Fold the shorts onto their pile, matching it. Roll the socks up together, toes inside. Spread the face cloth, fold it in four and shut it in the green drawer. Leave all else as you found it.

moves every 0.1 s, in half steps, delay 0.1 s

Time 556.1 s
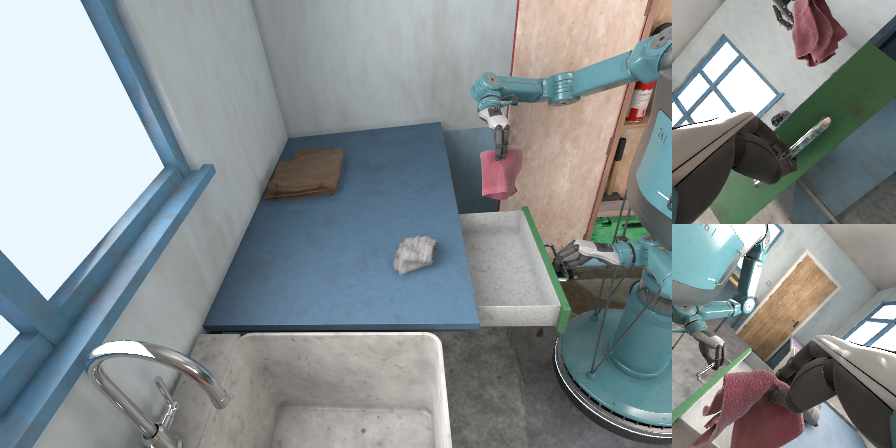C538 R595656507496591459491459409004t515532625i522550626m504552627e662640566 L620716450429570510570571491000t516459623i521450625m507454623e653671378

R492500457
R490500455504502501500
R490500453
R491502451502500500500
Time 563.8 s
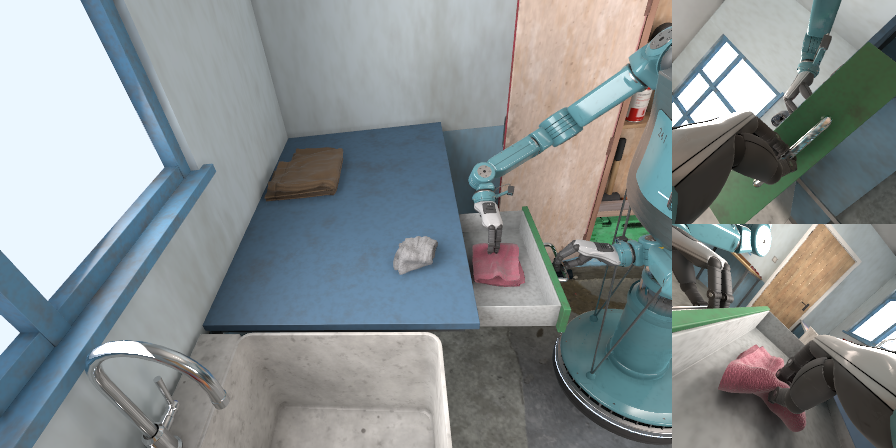C538 R582711469496593465488464407004t515532625i522550626m504552627e648655532 L620716450430570510570571490000t516459623i521450625m507454623e653671378

R502520516
R502520514496500501500
R501512508
hold
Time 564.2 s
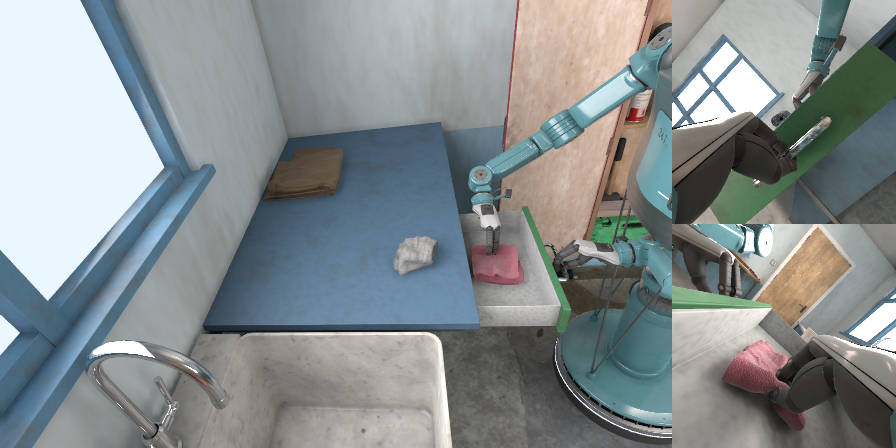C538 R582716473495592461488461409004t515532625i522550626m504552627e648656531 L620716450430570510570571490000t516459623i521450625m507454623e653671378

R502500500
hold
Rt505541480i495472484m501483490
Rt503530488i497483492m500492494
R500500502t501505498i499508501m500510498
R501500504t500488500i500521501m500519500
R501498504t500484500i499525499m501523499
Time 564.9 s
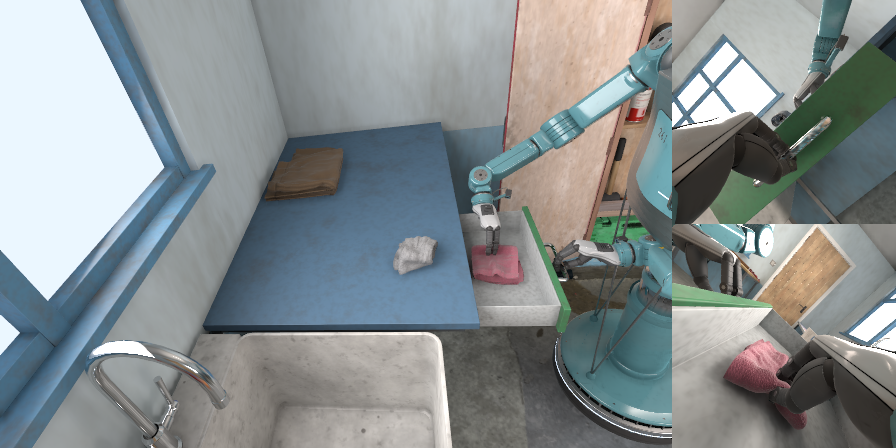C538 R583716473495592461488461409008t515533624i522554626m503557626e648657531 L620716450429570510570571490000t516459623i521450625m507454623e653671378

Rt500482500i499523497m501518499
R502498502t500492500i499511499m500508499
Rt500498500i500502500m500501500
R500498502t500501500
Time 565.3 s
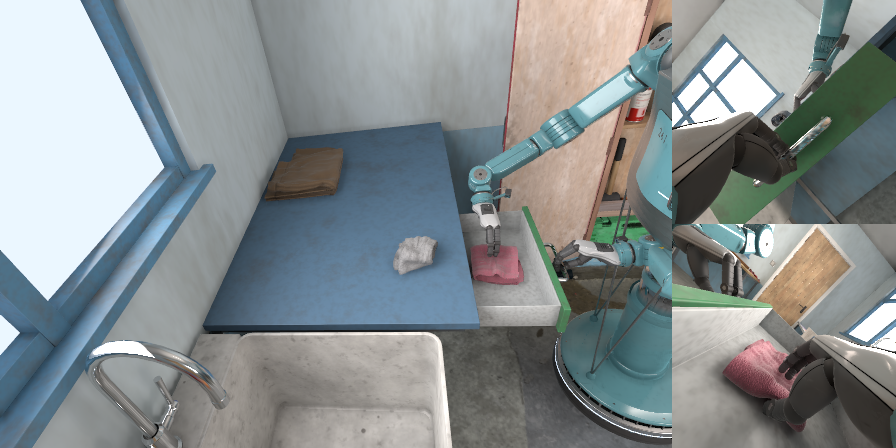C538 R583716474495592461488461409046t515517624i521578625m504577625e648657531 L620716450430570510570571490000t516459623i521450625m507454623e653671378

R500498502
R501498504t500501500i500499500
hold
R502498502
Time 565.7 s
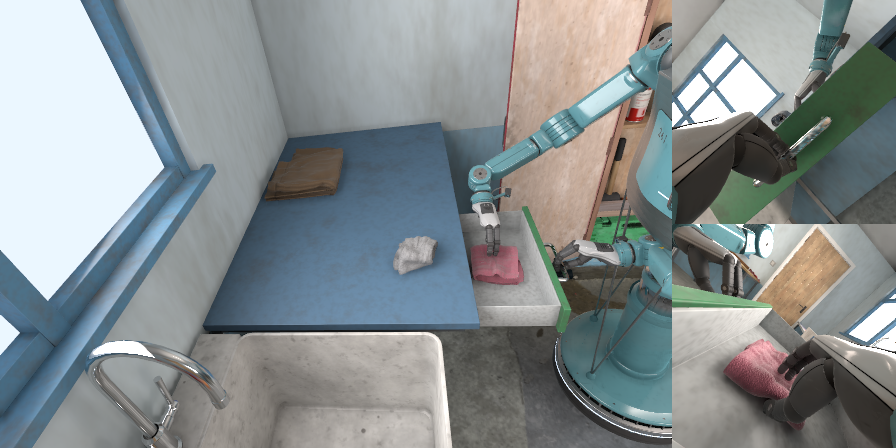C538 R583716474495592461488461409043t515518624i521576625m504576625e649656532 L620716450430570510570571490000t516459623i521450625m507454623e653671378

R502498502
R501500504
hold
hold
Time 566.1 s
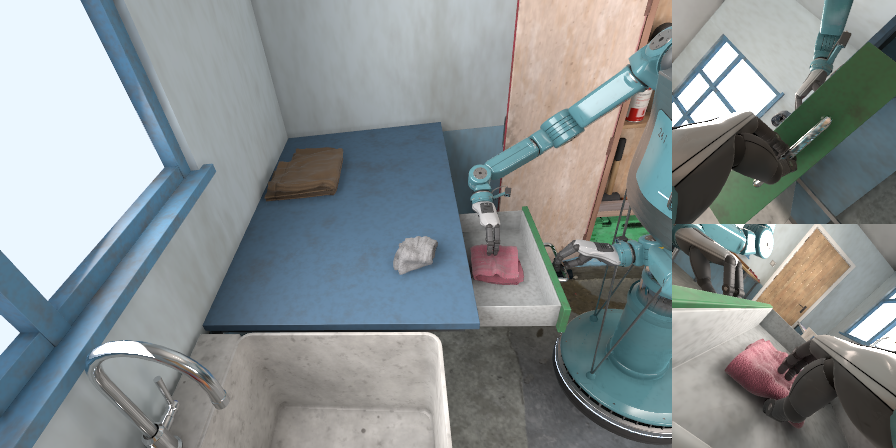C538 R583716475495592461488461409043t515518624i521576625m504576625e649656532 L620716450430570510570571490000t516459623i521450625m507454623e653671378

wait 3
R502498498
hold
hold
Li498523488
hold
hold
R500496502502500500500
R501492504
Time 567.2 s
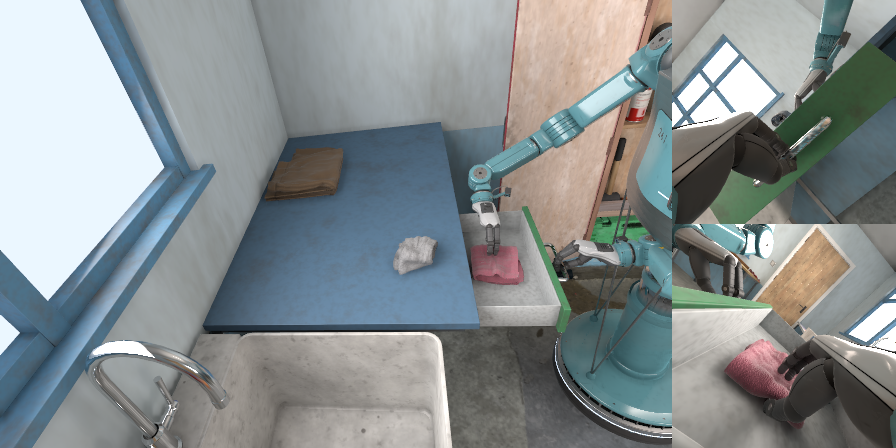C538 R583715475495592461488461409043t515518624i521576625m504576625e649657532 L620716450430570510570571490000t516459623i521450625m507454623e653671378

R501488506504500501500
R503486506506500499500
R503482504506500499500
R502478502504500499500
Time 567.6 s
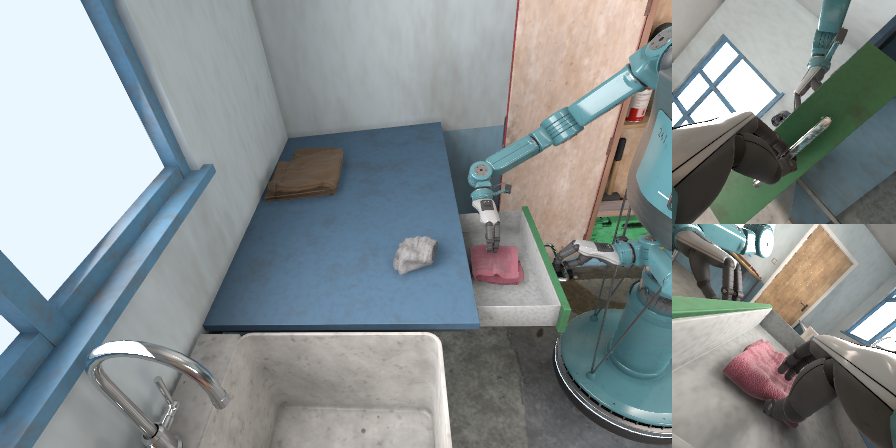C538 R583713476495593464487464408043t515518624i521576625m504576625e649656535 L620716450430570510570571490000t516459623i521450625m507454623e653671378

R502474500506500499500
R502470500508502499500
R501464496508502499500
R503460496506502499500
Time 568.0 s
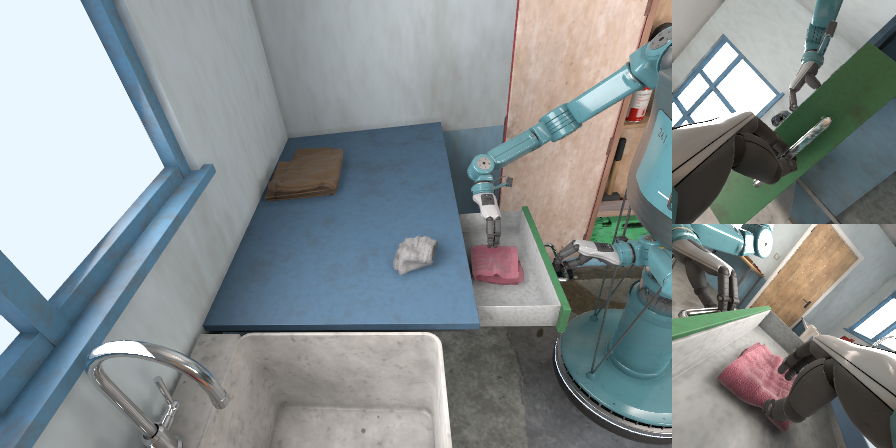C538 R583708476496595469487468406043t515518624i521576625m504576625e650654539 L620716450430570510570571490000t516459623i521450625m507454623e653671378

R503456496506502499500
R503454496508502499500e493478523
R503456494506502499500e491478521
R503460494506502499500
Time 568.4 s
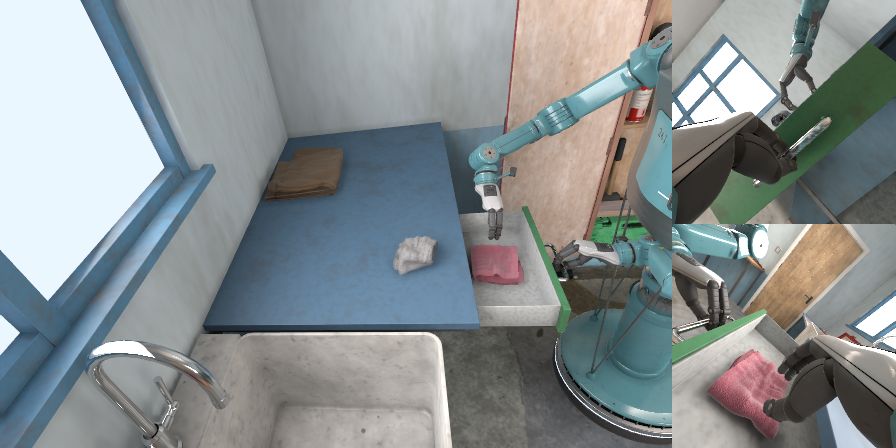C538 R584699476496596474485473405043t515518624i521576625m504576625e649651543 L620716450429570510570571490000t516459623i521450625m507454623e653671378

R503476496
hold
R500500500
hold
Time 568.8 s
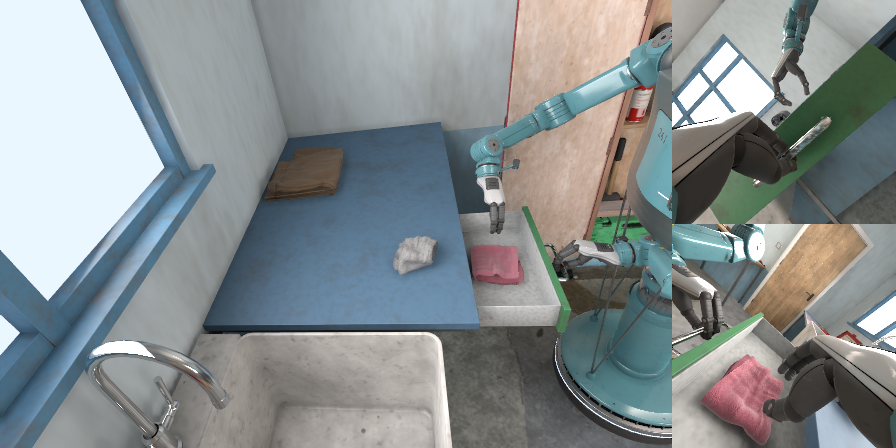C538 R584694475496597476484476404043t515518624i521576625m504576625e648648545 L620716450430570510570571490000t516459623i521450625m507454623e652671378

R501500496
R504506483506500499500
R506516469512500498500
R507520459514500498500
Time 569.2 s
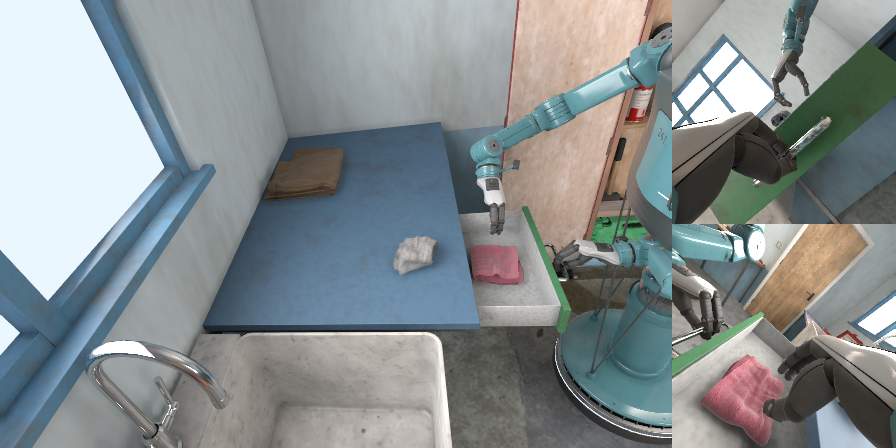C538 R584694474496597478484478404043t515518624i521576625m504576625e647648545 L620716450429570510570571490000t516459623i521450625m507454623e653671378

R508522457516500498500
R508522457518500498500
R509522458520500497500
R507524461520500497500
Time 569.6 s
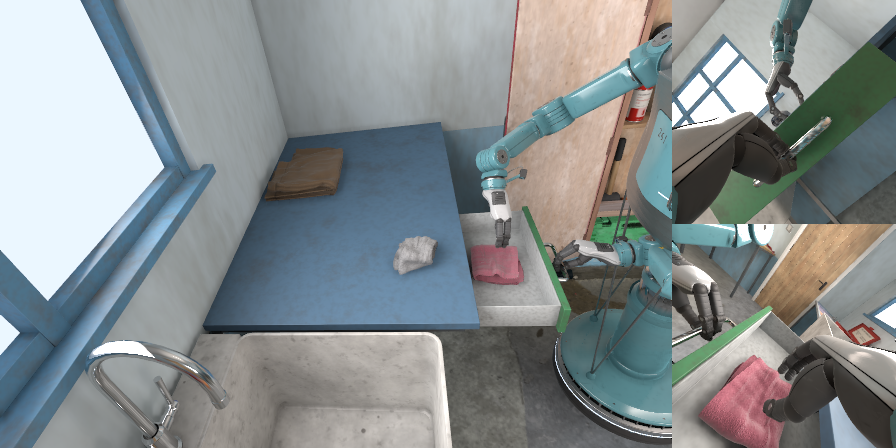C538 R586699465498599490484490402043t515518624i521576625m504576625e643648538 L620716450430570510570571490000t516459623i521450625m507454623e653671378

R507524463520500497500
R506524467522500497500
R504524473522500497500
R506524481520500497500
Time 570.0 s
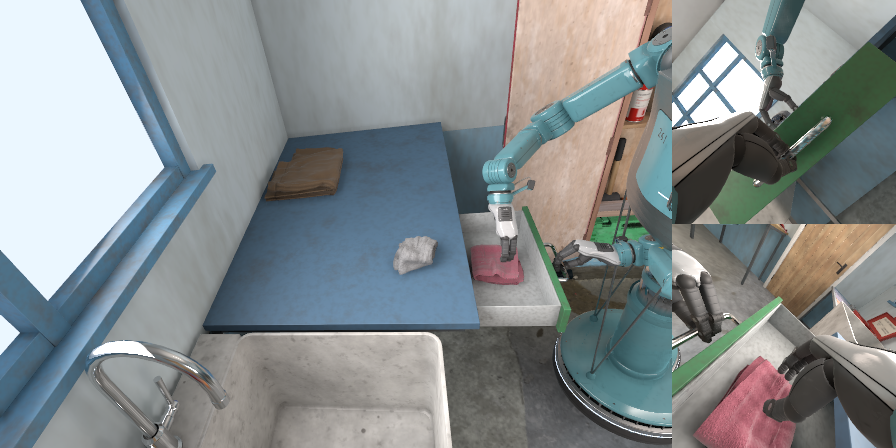C538 R587705458501600505484505401043t515518624i521576625m504576625e639647529 L620716450430570510570571491000t516459623i521450625m507454623e653671378

R504522487518500498500
R503522494512500498500
R502522498506500499500
R502522500504500499500
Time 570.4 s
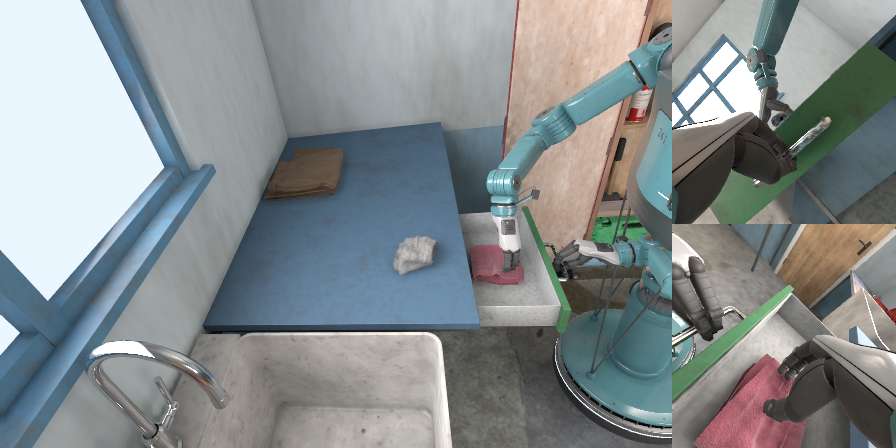C538 R588710456503598518484518403043t515518624i521576625m504576625e636646521 L620716449430570510570571491000t516459623i521450625m507454623e653671378

R502518498
R502512498502500500500
R502506498502500500500
R504502499
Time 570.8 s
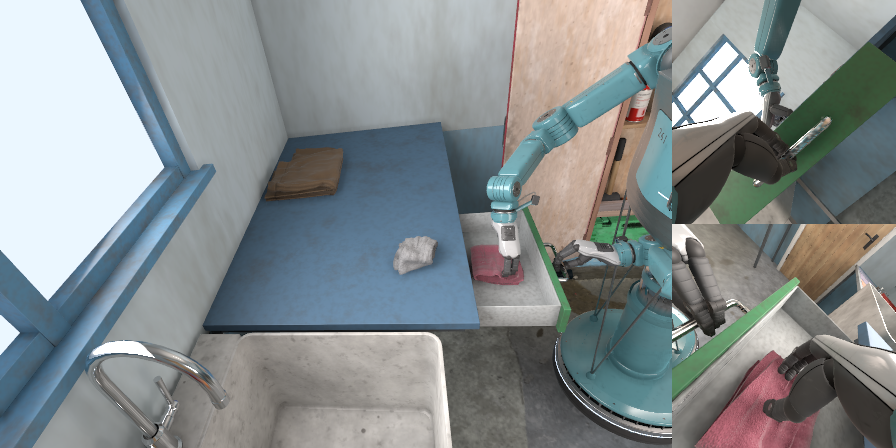C538 R588714456503598520484520403042t515518624i521576625m504576625e637647519 L620716450430570510570571490000t516459623i521450625m507454623e653671378

R506500499
R508500499
R508500499
R510500499
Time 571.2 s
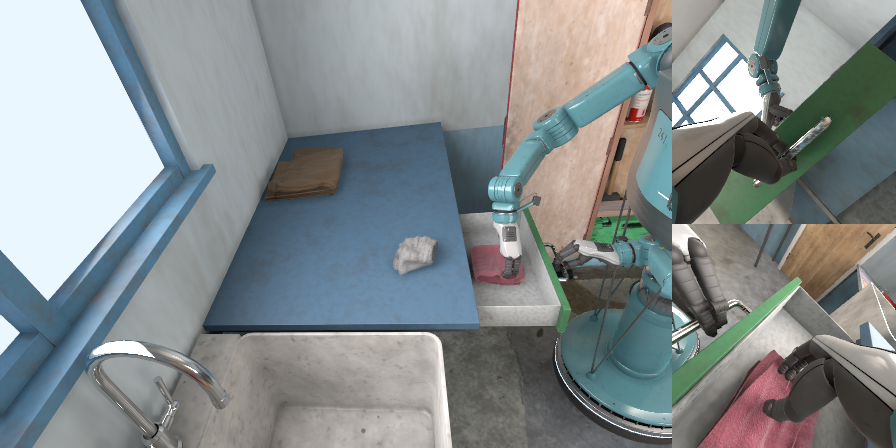C538 R589714455503598520484521403042t515518624i521575625m504575625e637648519 L620716450430570510570571490000t516459623i521450625m507454623e653671378

R510500499
R510500499
R510500499
hold
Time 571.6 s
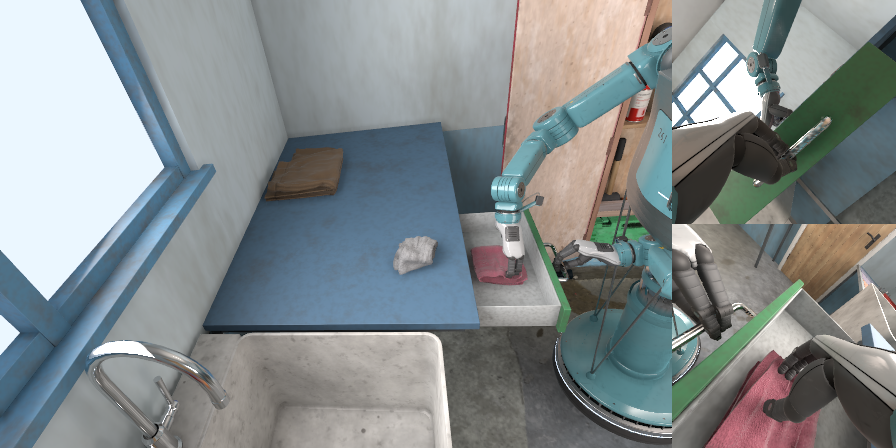C538 R591714455503598520484521403042t515518624i521575625m504575625e638648520 L620716450430570510570571490000t516459623i521450625m507454623e653671378

Ri501500500
Rm500500499
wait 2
R502492500498500500500
R502486500m500500501
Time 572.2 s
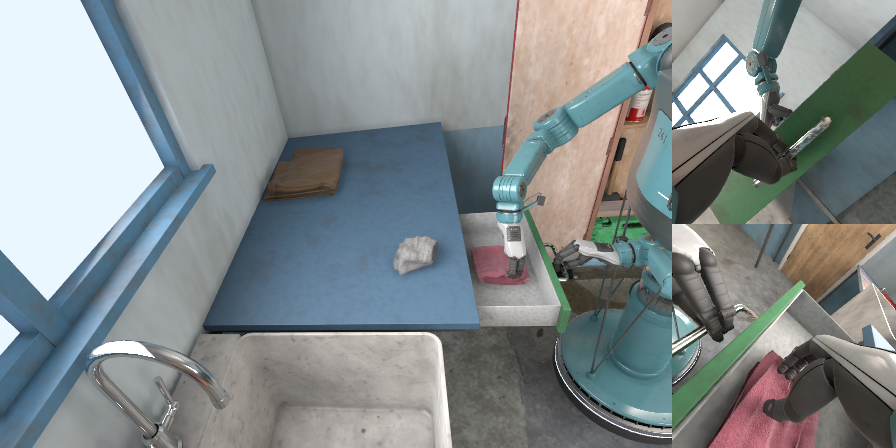C538 R591714455503598520484521403042t515518624i522575625m504575625e638648521 L620716450430570510570571490000t516459623i521450625m507454623e653671378

R500482502496500501500i499500500
R500480502494500501500
R501478504494500501500
R503476504494500501500
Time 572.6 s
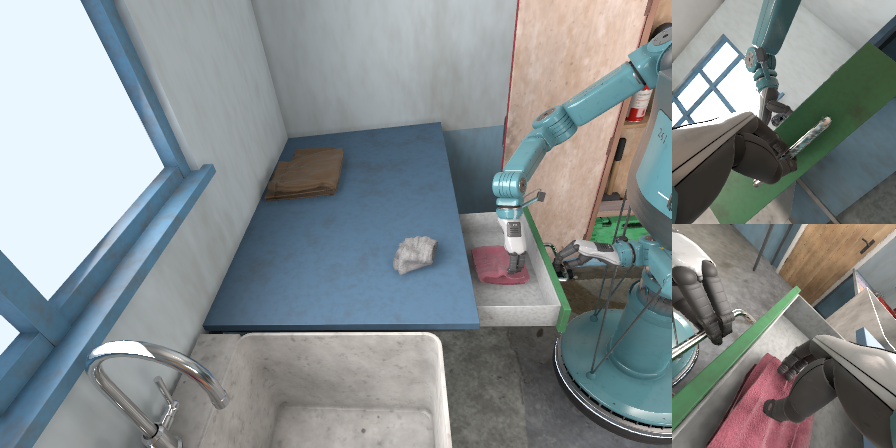C538 R591711455503598517484518403042t515518624i521575625m504576625e638648523 L620716450430570510570571490000t516459623i521450625m507454623e653671378

R501472504492502501500e499490524
R501472508490502501500
R500470512488502504500
R498470516488504504500
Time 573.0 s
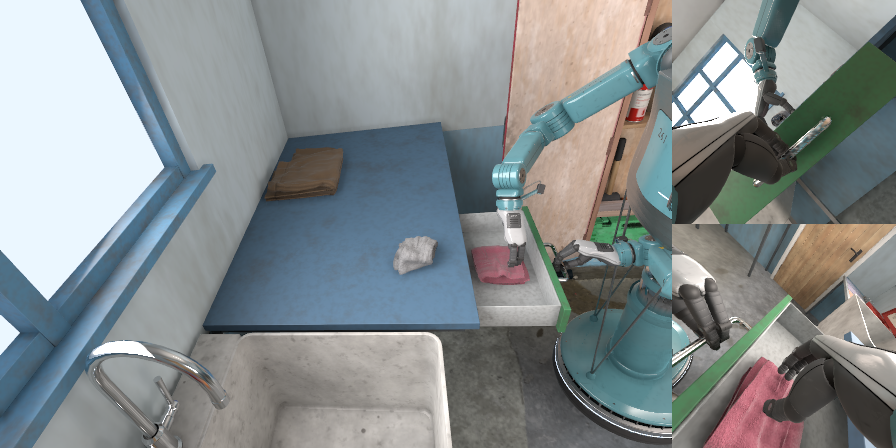C538 R591705456502599511483512402042t515518624i521575625m504576626e638647528 L620716450430570510570571490000t516459623i521450625m507454623e653671378

R495468523488504502500
R494468529488504502500
R492468533488504502500
R493468535488504502500
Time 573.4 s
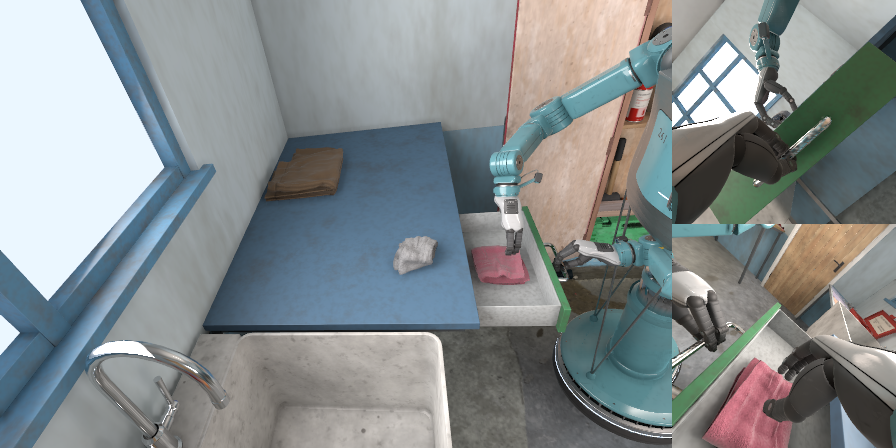C538 R590699461500600502480502402042t515518624i521575625m504576626e641646536 L620716449430570510570571490000t516459623i521450625m507454623e653671378

R491468536488502504500
R491470536488502504500
R493474535490502501500
R494476531492502501500
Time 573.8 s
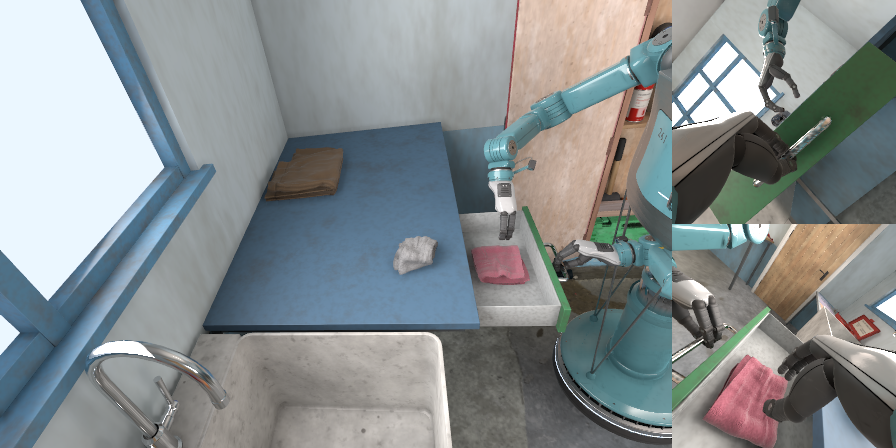C538 R588692468498600493478493403042t515518624i521575625m504576626e644645544 L620716450430570510570571490000t516459623i521450625m507454623e653671378

R496484519496502501500
hold
Li498522488
hold
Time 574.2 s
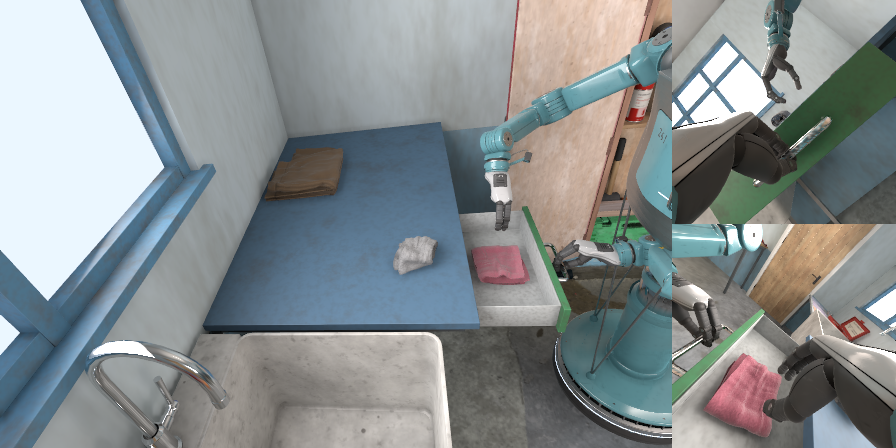C538 R587689473498599490477490403042t515518624i521575625m504576626e646644547 L620716449430570510570571490000t516459623i521450625m507454623e653671378

hold
R505492505500502500500
R508484513500504500500
R510482517500506500500 Lt504463478
R510480517500506500500 L506496497
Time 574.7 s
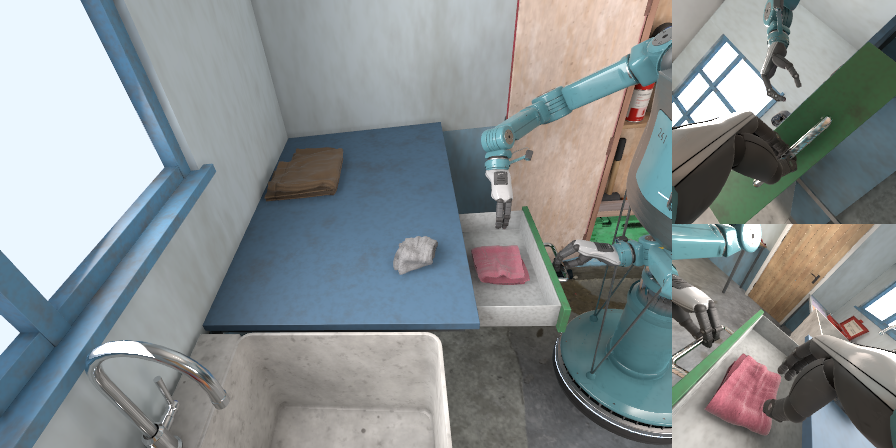C538 R588687474498599490475490404042t515518624i521575625m504576626e646644549 L620716449430570510570571490000t516459623i521450625m507454623e653671378

R511480519500508500500 L504496497
R511480521500508500500
R511480523500508500500 L502496498
R511478523500506500500 L500496498
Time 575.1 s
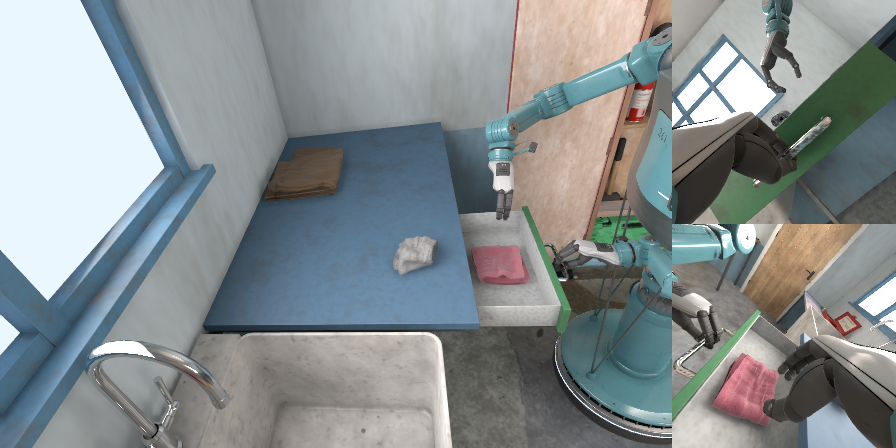C538 R590683478497599490470490405042t515518624i521575625m504576626e649642554 L620716450430570510570571490000t516459623i521450625m507454622e652671378

R513478520500506500500 L498496498i498521489
R513480522500508500500 L494496499
R513482524500510500500 L490496499
R512480527500512500500 L486496500
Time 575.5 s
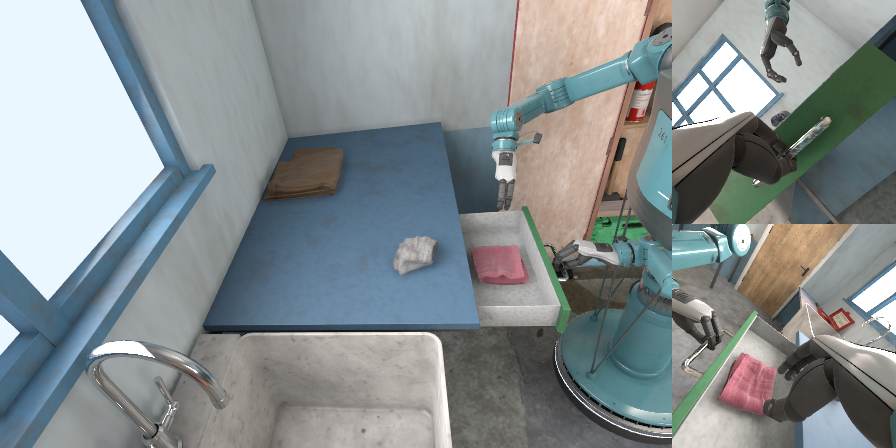C538 R593678483496599490465490407042t515518624i521575625m504576626e653640559 L620716450430570510570571490000t516459623i521450625m507455622e652671378

R512480529500514498500 L480496501
R514480530500514498500 L472496502e482492502
R514482532500514500500 L462496503e476490503
R512482533500516500500 L456496504
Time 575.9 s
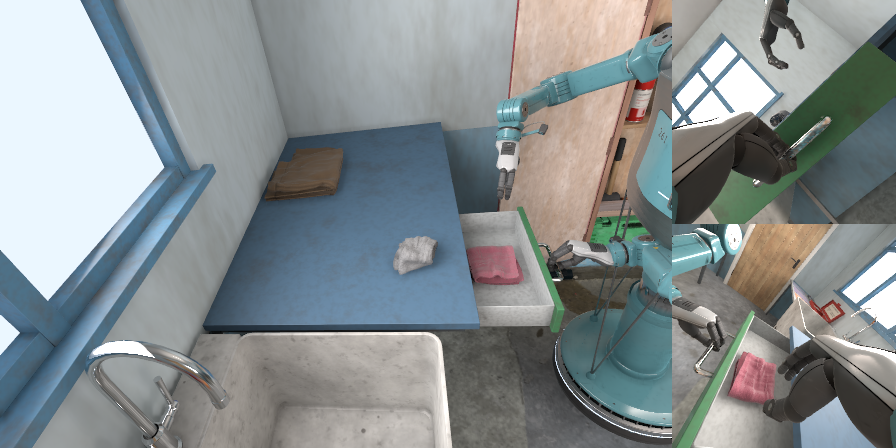C538 R595674489496599491456490411042t515518624i521575625m504576626e658638565 L616716450430570510570571490000t516459623i521450625m507455622e650670378

R514482530500516500500 L450496505
R514482530500514500500 L448496505
R512484529500514500500 L448496505
R511486525500516500500 L450496507
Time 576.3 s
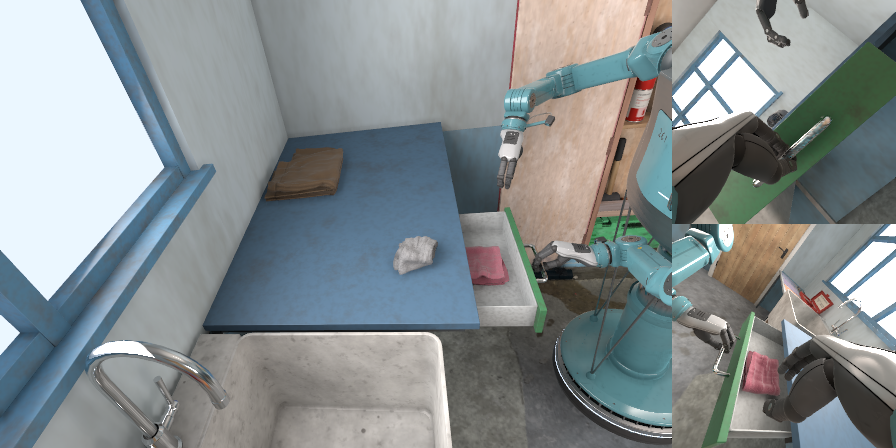C538 R598670496494599491446489417042t515518624i521575625m504576626e664635570 L606716451430570510570571490000t516459623i521450625m507455622e646669379

R511488521500516500500 L452496506t505463478e477488507
R508490517500514500500 L456496506e477488507
R506492515500510500500 L460496505e483490506
R506492513500508500500 L460496505e485490506
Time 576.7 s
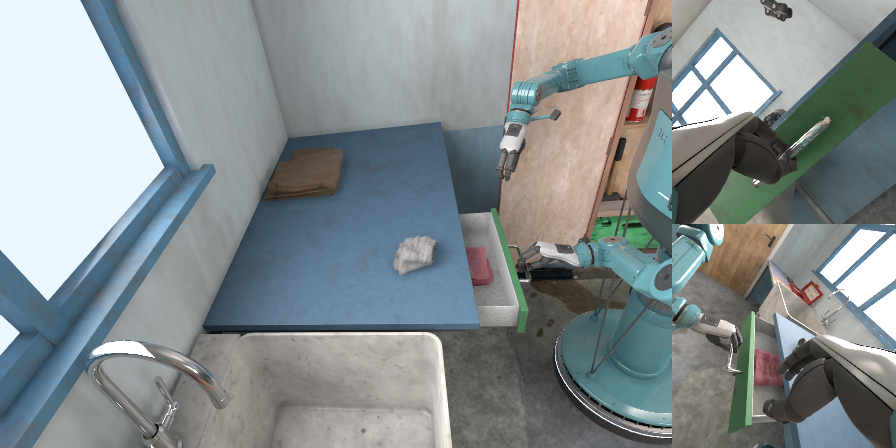C538 R600667501493599492437489423042t515518624i521575625m504576626e668633574 L596716453430570510570571490000t516459623i521450625m507455622e642667381

R506492513500508500500 L462496505
R506494511500508498500 L464496505
R506494511500506500500 L464496505
R506494511500506500500 L464496505
